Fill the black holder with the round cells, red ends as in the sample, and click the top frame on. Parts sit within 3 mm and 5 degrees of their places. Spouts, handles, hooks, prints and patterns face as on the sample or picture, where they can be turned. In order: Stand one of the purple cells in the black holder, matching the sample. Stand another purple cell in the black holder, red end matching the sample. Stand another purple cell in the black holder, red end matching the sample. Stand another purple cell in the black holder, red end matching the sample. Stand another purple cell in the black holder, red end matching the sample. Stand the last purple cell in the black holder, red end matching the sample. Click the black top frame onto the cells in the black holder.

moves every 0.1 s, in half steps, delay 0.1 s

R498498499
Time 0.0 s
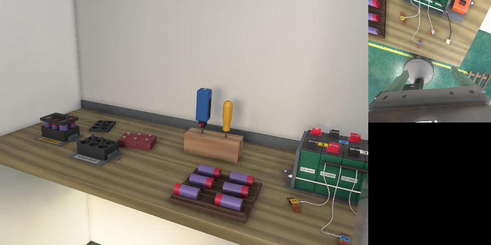C519 R604553378500600500600500494110e551460310

B501502499
R498500499 B503507497
B506513495
B509521492
B512527489
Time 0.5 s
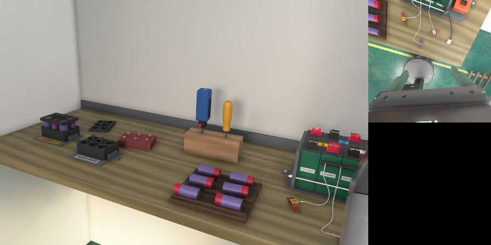C519 R602553379500600500600500493110e549460312

B515534486
B517539484
B519544482
B522549481
B524554479
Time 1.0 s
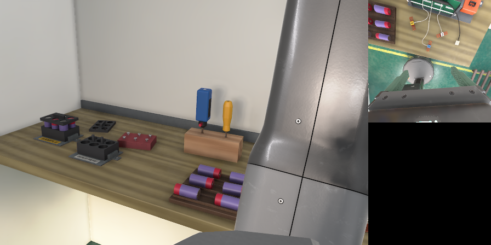C519 R588553386500600500599500487110e533460321

B526557477
B528560475
B529562474
B529564474
B530566474
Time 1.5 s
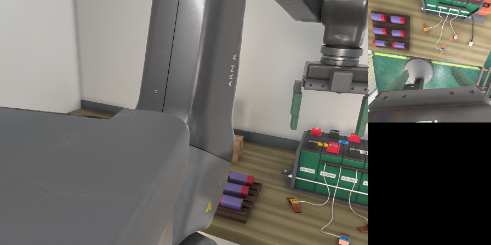C519 R568553398500600500598500478110e507460338

B530566473
B530566473
B529564474
B528563475
B527560475
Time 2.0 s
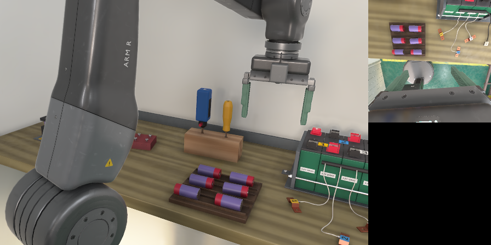C519 R546553414500600500595500468110e480460360

B526557476
B525553478
B522549480
B520544482
B517539485
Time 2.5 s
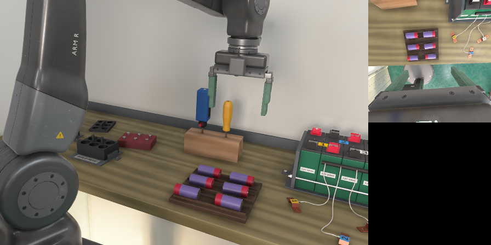C519 R530553428500600500592500461110e459460380

B515533487
B512527489
B509521491
B506514494
B503507497
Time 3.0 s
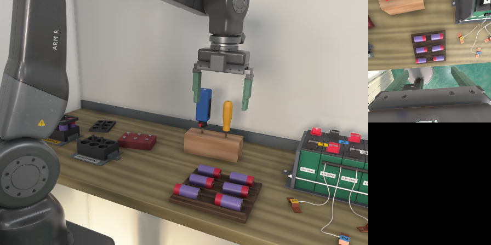C519 R522553436500600500590500457110e448460393

hold
hold
hold
hold
R498500500500500500460
R498510502502506502460
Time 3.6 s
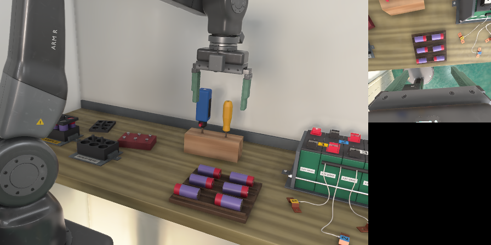C519 R522553437500600500590500456110e447460394

R498520506502514506460
R497528508503522510500
R497530510503530514460
R495532508503534516473
R495532508503534516500
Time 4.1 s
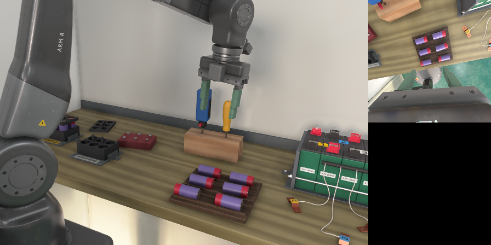C519 R521560439491600503580509440067e451462397

R497532510503534516500
R497532510501534516500
R497532508499534518500
R496532506499534518500
R496532506499534518500
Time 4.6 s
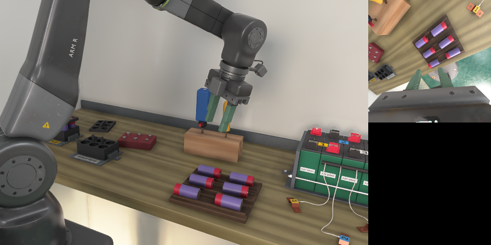C519 R521569441477597508554520418043e460465402

R496532506497532518500
R498532506497532520500
R498534506497532520500
R496534506495532520500
R496532506493532520500
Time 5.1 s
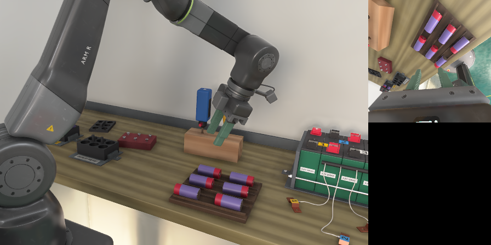C519 R520578443463592515523524406043e470470406

R496532506493530520500
R496534504492530522500
R496534504490530521500
R498532504488530521500
R498532502488528521500
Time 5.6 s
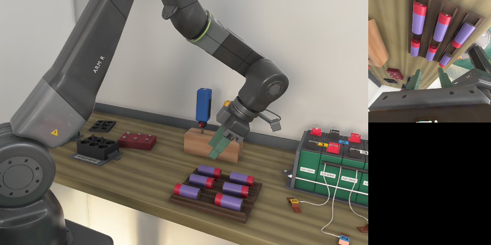C519 R520588444451585519491517402043e480477409

R498532502488528521500
R498534502488528521500
R496534502488526521500
R496532500491518515500
R498528500495508508500
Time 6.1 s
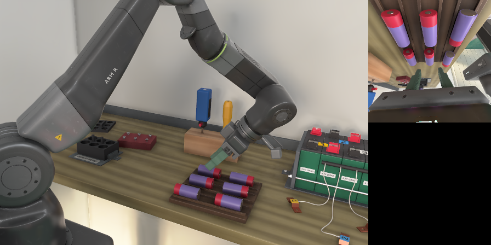C519 R520597445440576524465502407043e491485412

R496516500
hold
R498500498
hold
hold
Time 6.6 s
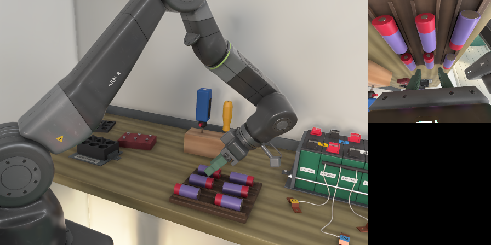C519 R520601445439575524463500407043e493488413

hold
R496496500
hold
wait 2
R496510498
R496524498
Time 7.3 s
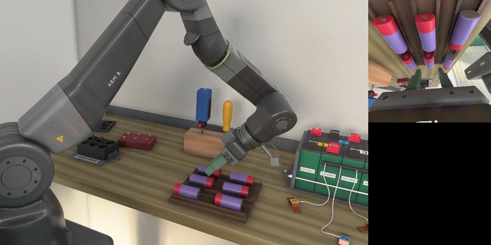C519 R520600445439575524463500407043e493488413

R498538498
R498544498
R496536498
R496520500
R498508500
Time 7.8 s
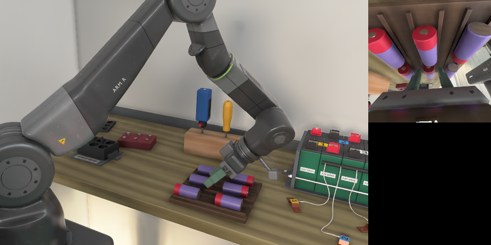C519 R519610445439575524463500407043e498493415

hold
hold
R498498500500500498460
R498498500500500498460
R496498500500500500460
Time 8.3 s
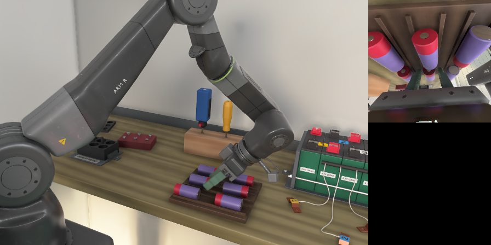C519 R519611445439576524463500407043e498494416

hold
R498498498500500500460
hold
hold
hold
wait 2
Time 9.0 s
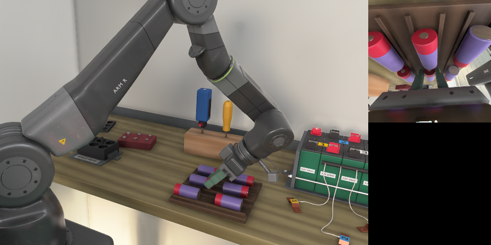C519 R519611445439576524463500407028e498493415

R496486502
R490470505500500498500
R475452514499500488500
R460440523498498478500
R445440534496496472500
R435448539494496468500
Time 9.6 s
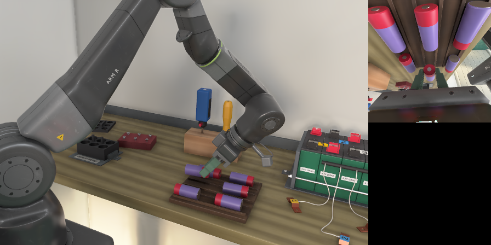C519 R515602448446581523463502407028e488484415

R429456543495496464500
R427460545495496464500
R426466547495496464500
R426470549494496466500
R424472549494496466500
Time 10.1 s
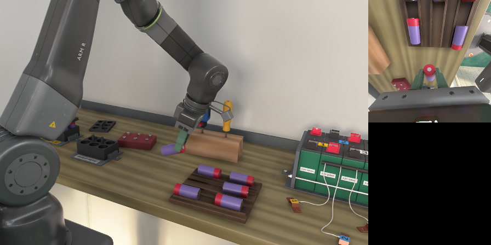C519 R497591460474595517469508405028e458468413

R424474547492496465500
R423476547493496463500
R422480549493496463500
R422482551492496465500
R424484551492496465500
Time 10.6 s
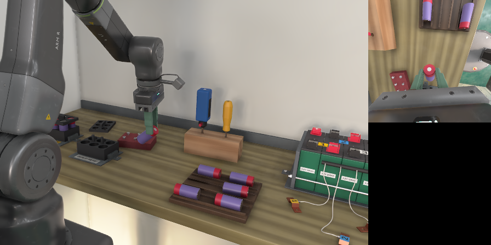C519 R476584473507599509476511404028e437463410

R424486549492496465500
R422488549490496465500
R422488549490496465500
R424490551490496465500
R424492551490496467500
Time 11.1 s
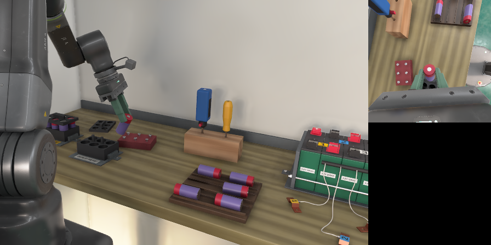C519 R455581487539592502483509402028e423465419

R422496551490498467500
R422500549488498465500
R424502549488496465500
R428508547490496471500
R435514541492498477500
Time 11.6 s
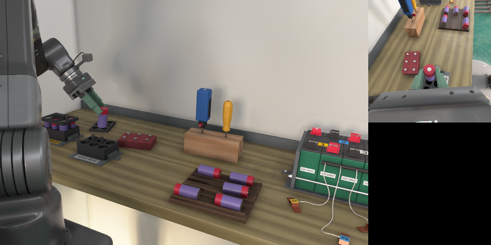C519 R434580501567574495488503401028e406477436

R456520527495500486500
R475520514
R492510503
hold
hold
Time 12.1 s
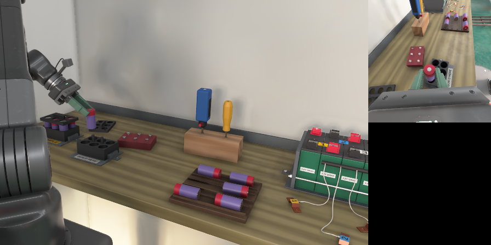C519 R423585508575566492489500401028e396487445

hold
hold
R502498496500500498500
R504498496
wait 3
R502510498498498502500
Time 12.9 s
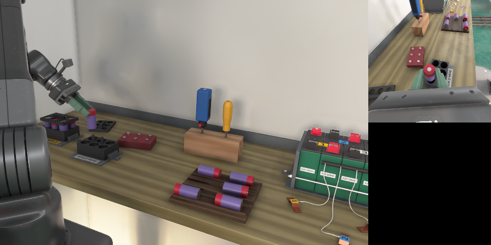C519 R424585508575565492489500401028e396487445

R502522498498496502500
R502536498
R500542496
R500540498498500500500
R500532498
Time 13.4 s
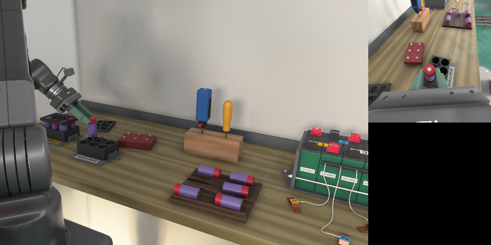C519 R424593508575566493491499400028e395490448

R502534498
R502538496
R500532498
R500520498500500500510
R502508498502500500506
